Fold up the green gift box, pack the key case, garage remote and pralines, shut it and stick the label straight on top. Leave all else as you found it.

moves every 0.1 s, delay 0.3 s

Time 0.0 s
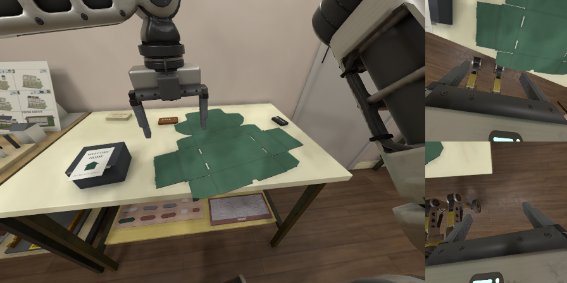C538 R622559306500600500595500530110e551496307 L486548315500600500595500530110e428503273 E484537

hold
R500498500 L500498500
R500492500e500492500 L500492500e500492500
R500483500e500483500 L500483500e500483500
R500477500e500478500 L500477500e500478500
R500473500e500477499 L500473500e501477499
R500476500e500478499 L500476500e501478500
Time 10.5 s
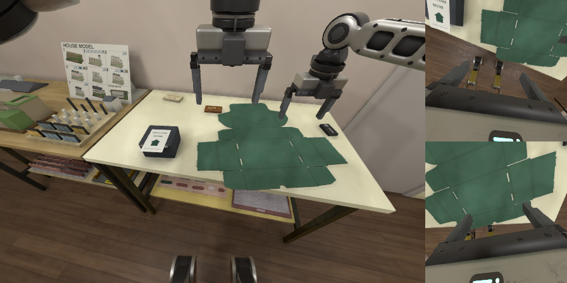C548 R583570337500600500600500493110e618520275 L520543317500600500600500493110e450499300 E505547

hold
hold
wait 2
B506500494
B519500481
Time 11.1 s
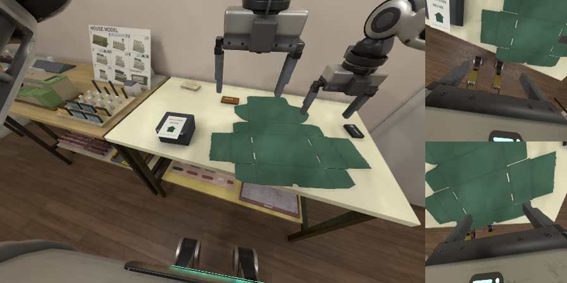C549 R588570334500600500599500488110e620519269 L524543317500600500599500488110e454499303 E508549

R501501501 B535499466
R502502502 B547498455
R502502501 B552498451
L501500500 B549498453
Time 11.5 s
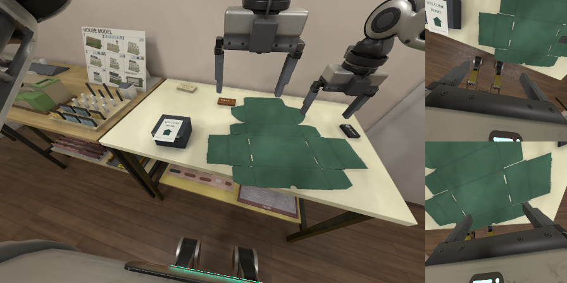C549 R588570334500600500599500488110e619519269 L524543317500600500599500488110e452499300 E508549

B539498462
B524499477
B508500489
R498498499 L498499498 B500500485
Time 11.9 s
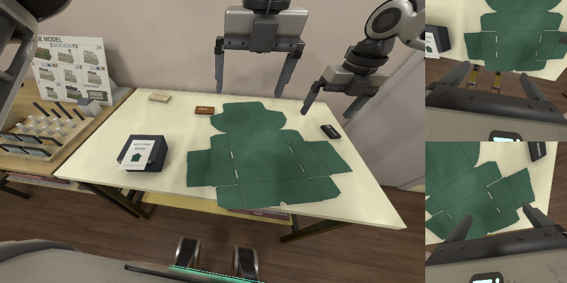C550 R588570333500600500599500488110e619519268 L525543317500600500599500488110e453499301 E508549

R499498499 B499500468
B501500451
R502501500 L502501501 B502500443
L501500500 B502500445
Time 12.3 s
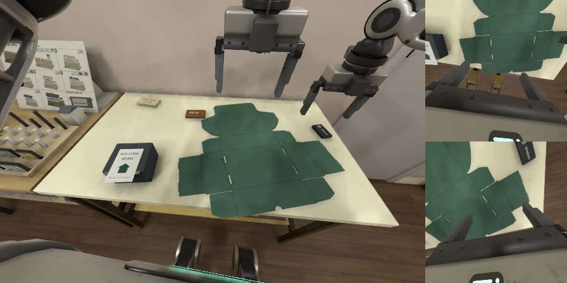C549 R588570334500600500599500488110e620519269 L524543317500600500599500488110e454499303 E508549

R500500499 B502500455
B502500471
R499500501
R498500501 L498500500
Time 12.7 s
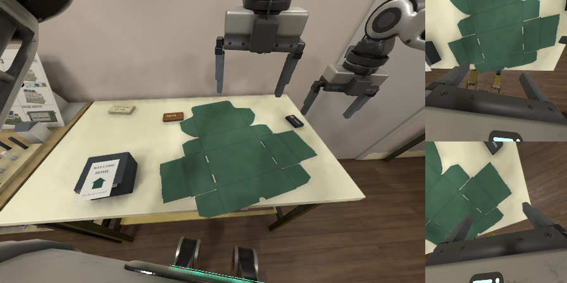C549 R588570333500600500599500488110e620519269 L525543317500600500599500488110e454499303 E508549

hold
hold
L501500500
hold
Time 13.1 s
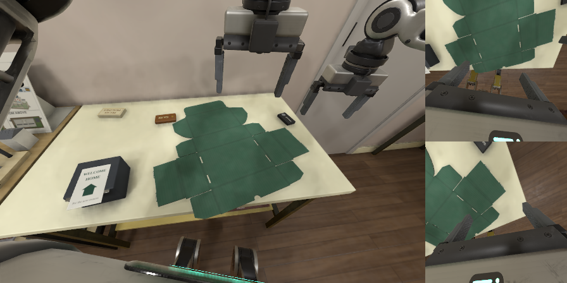C549 R588570334500600500599500488110e620519269 L524543317500600500599500488110e454499303 E508549

hold
R496504505500498500460 L490508501500498500460
R492507511501496500460 L480517502500495500460
R487511517502493500460 L469526504500493500460
R485513520502492500460 L463531504500492500460
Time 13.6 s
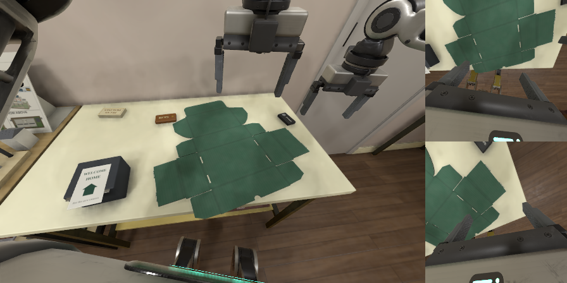C549 R587570334500600500599500489098e619520270 L523544317500600500599500489099e452499304 E508549

R482515522502491500460 L459535505500491500460
R480517525502490501470 L458536505500490500470e459515497
R480518526502489501500 L458536505500490500500e460515494
R481519526503489500500 L458535505499490500500e463518493
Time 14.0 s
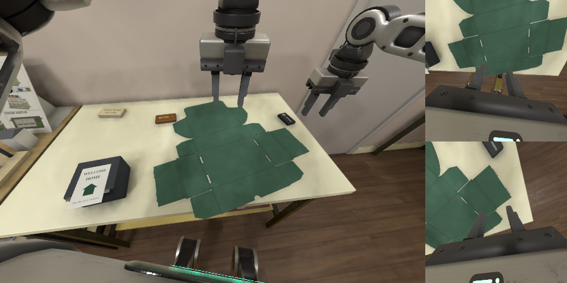C549 R581576342500600502600500500019e614522277 L508557319500600500600500501019e437506305 E508549

R481520526503489500500 L458536505499490500500e464519491
R482522525503490500500 L459537505500490501500
R483523523503490500500 L460538506500491501500
R485524522503490501500 L463539508500491500500
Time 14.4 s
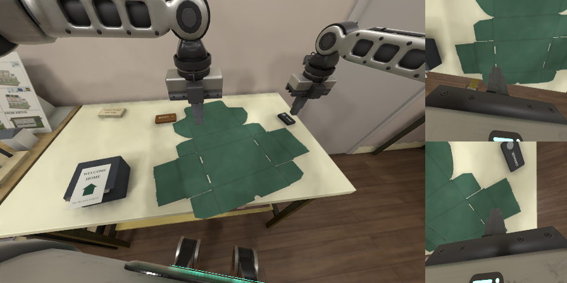C549 R572584353498600505599501517000e604526285 L490573320501600500599499516000e420513301 E508549

R488523518502491501500 L468540510500491500500
R492521514502492500500 L474539511500491500500
R495518510502494500500 L483533510500493500500e494511497
R497514507501496500500 L490525508500495500500e499507500
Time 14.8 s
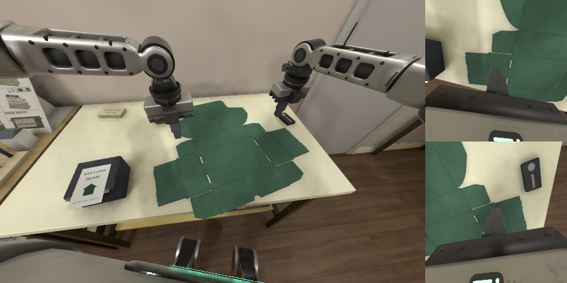C549 R566593362497600508596501530000e594533291 L475587323500600500596500528000e408522296 E508549

R499508504501498500500 L497513505501497501500
L499505502
hold
R500500500500500500500
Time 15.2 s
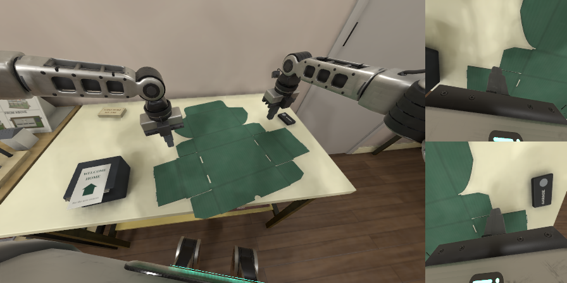C549 R564600366496599509593500537000e590536293 L469600327500600500593500537000e407526295 E508549

hold
R500501500 L500501500
R500509499 L500509500
R499518499 L501518500
R499524499 L501523501
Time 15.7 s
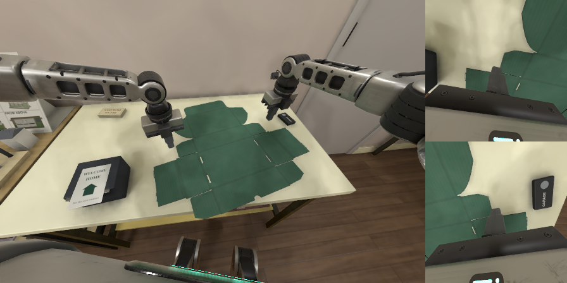C549 R564601366496599510593500538000e590536293 L469601327500600500593500538000e407526295 E508549

R500523499 L500523501
R500518499e496506502 L500518500
R499512499 L501512500
R496505499 L504506502
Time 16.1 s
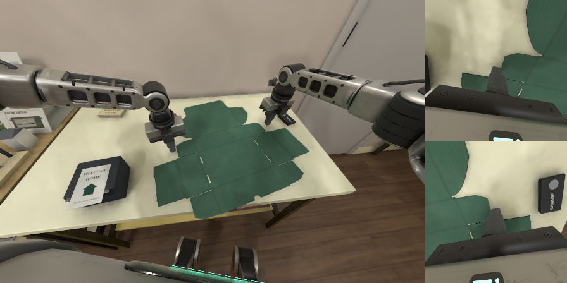C549 R564609365496599510593500538000e589541293 L469610327499600500593500538000e408530297 E508549

R493502497 L507502503
R494502498 L508502503500501499500
R496500499 L506501502
R495493499 L506493502
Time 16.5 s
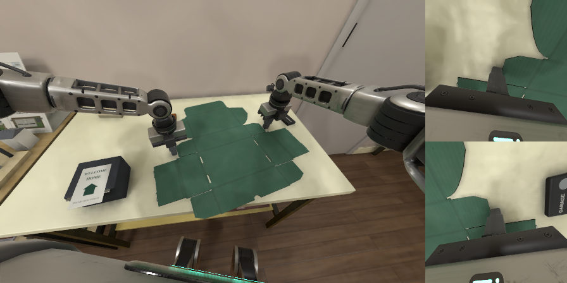C549 R563612365497599510593499537000e588542293 L470613328499600500593501538000e410532298 E508549

R493484498 L508484503
R489477496 L511476504
R487477496 L512476504
R496491499 L503490500
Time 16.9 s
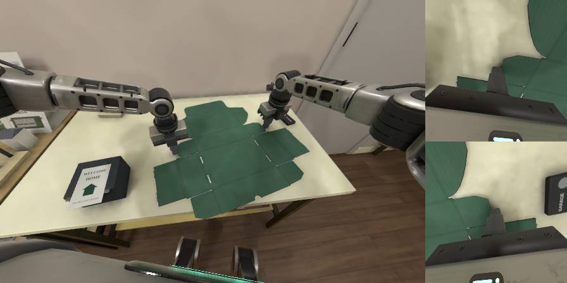C549 R563609365497599510593499537000e589540293 L470610328498600499593502537000e410531298 E508549

R507508504 L492506497e491499494
R510521504 L489520496
R505524502 L495523498
R498517499 L502517501
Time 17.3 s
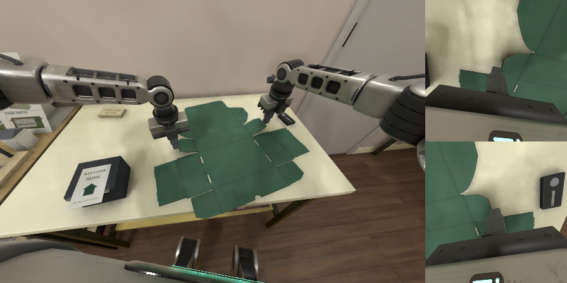C549 R563607365496599510593500537000e590539293 L470607328500600500593500537000e409529297 E508549

R494504498 L506504503
R493491497 L507491503
R492483497 L508483503
R488480496 L512479504
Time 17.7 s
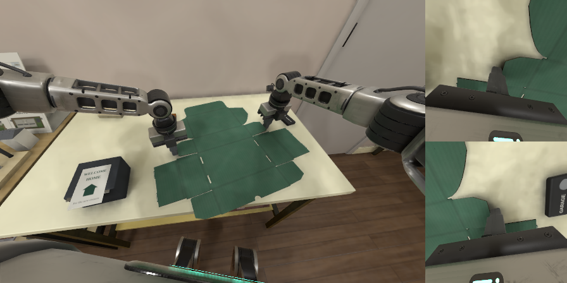C549 R563612365496599510593500537000e588542293 L470613328500600500593500537000e410532298 E508549

R484480495 L516479505
R480482493e501485500 L520481507
R476486491e500488500 L523484509
R472493490498500503500e498495500 L528491510501500497500
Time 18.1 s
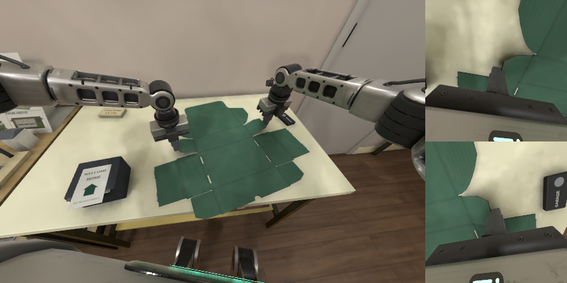C549 R559603363497599510593499537000e590538293 L474604330499600500593501537000e412529299 E508549

R471499489498500504500 L530498511501500496500
R472502489498500505500 L528503510502500495500e519503509
R474507490498500506500 L526508510502500494500e515504507
R476515491497500506500 L524514509502500494500
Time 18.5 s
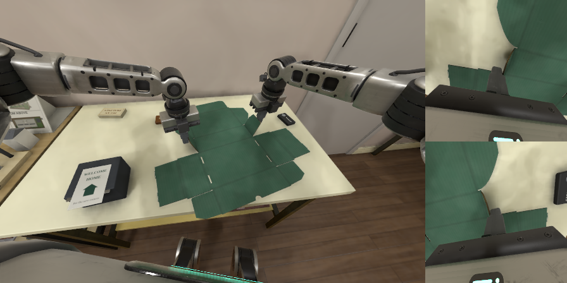C549 R549600359493599509593503537000e589534293 L484600333502600501593498537000e419527303 E508549

R478519492497500506500 L521519509503500494500
R484522494499500504500 L516522506502500495500
R489522496500500502500 L510522504
R495514498 L505514502
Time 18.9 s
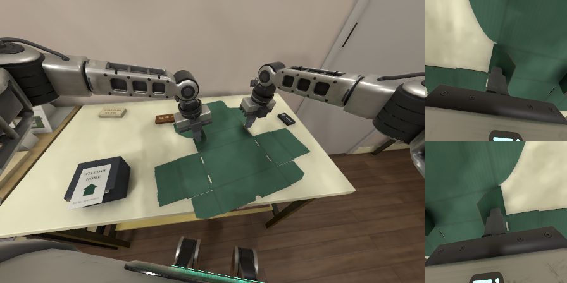C549 R539605355485599505592512537000e587539294 L494606338511599504592489537000e425531306 E508549

R499503500 L501503501
R505492502 L496491499
R511480504500500498500 L490480496499500502500
R519474507502500495500 L482474493499500505500
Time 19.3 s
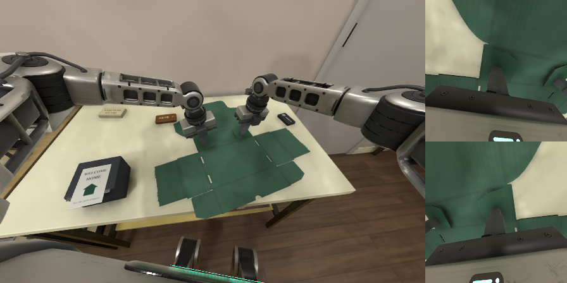C549 R536610354483598505592514537000e586542294 L497611339513599505592486537000e427535307 E508549

R522477509503500494500 L477478491498500506500e489481495
R516487507 L484487494498500504500e492487496
Re500494501 L494495498
R501500500
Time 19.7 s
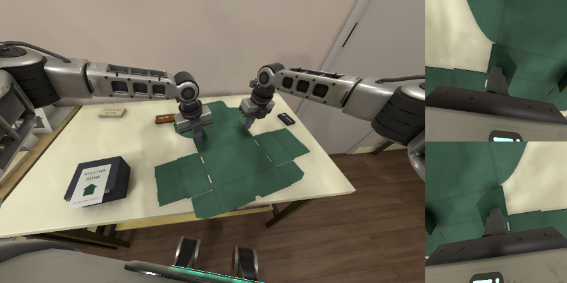C549 R542601357489599507592508537000e588537293 L490602336507600503592492537000e423528305 E508549

R500500500500500499500
hold
R500500500
hold
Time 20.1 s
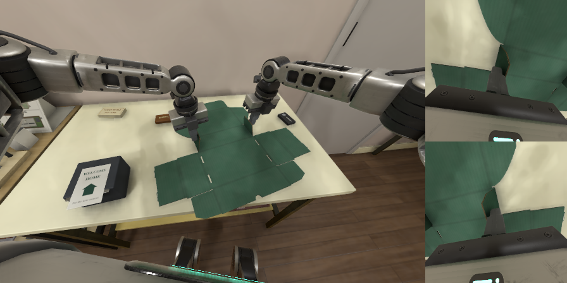C549 R544600357490599508593506537000e589535293 L489600335506600503593494537000e422527305 E508549

R504500499 L497500497
R519499497499500499500 L488499485500500501500
R534498493 L480498471
R540499483498500498500 L483499460499500501500
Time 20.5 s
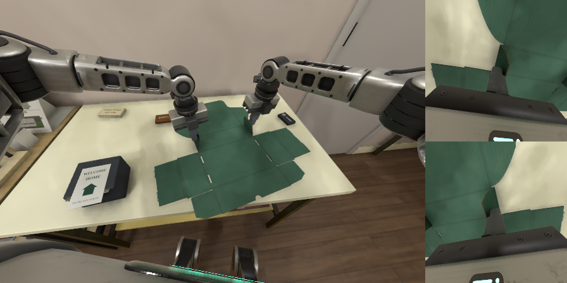C549 R545600357490599507593506537000e589535293 L488600335506600502593494537000e421527304 E508549

R538502472498500498500 L490501454499500502500
R534504464498500498500e538494475 L499503451e494497496
R530505459498500498500 L505504450499500501500
R527505458498499497500 L507505451499500502500
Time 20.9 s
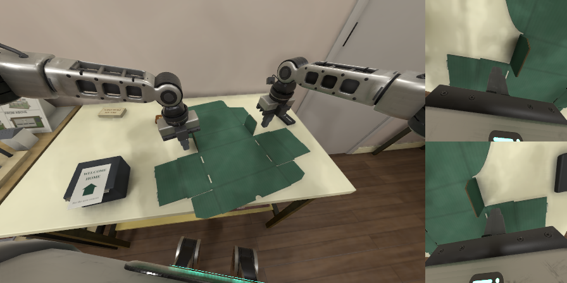C549 R560600350493600505593504537000e602534287 L482600319504600502593496537000e413527299 E508549

R527505458498499497500 L507505451
R527505459497500498500 L507505451499500501500
R526505460497500498500 L507505453499500501500e520504510
R523505464498500498500e520497471 L506504459498500502500e524503511
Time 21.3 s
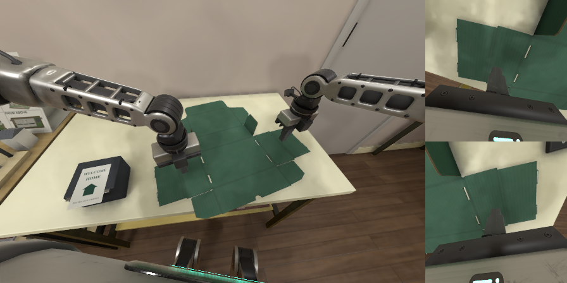C549 R573602333497600503593502538000e617533274 L485602298502600501593498537000e415527301 E508549

R519503472 L505503467498500502500e522504510
R510501485499500499500 L503502481
L500501494499500501500
hold
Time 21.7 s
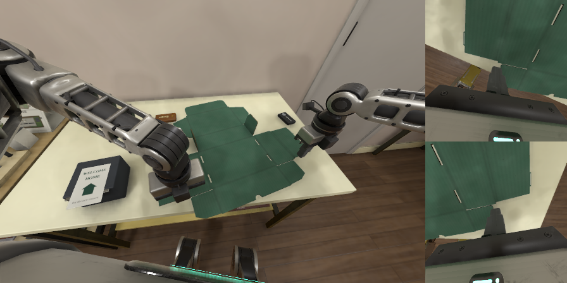C549 R584604317499600501593500537000e626532262 L488604279499600500593501537000e423529306 E508549

hold
R501513499 L502513500501500499500
R501525498 L503525501
R500524499 L503523501
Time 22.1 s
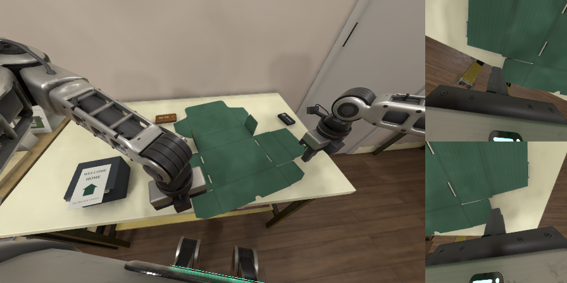C549 R584605317500600500593500538000e627532261 L488605279499600499593501537000e425529306 E508549

R499514500 L502514501
R496506499 L504507501
R493502497 L507502503
R493502497 L508502503500500499500
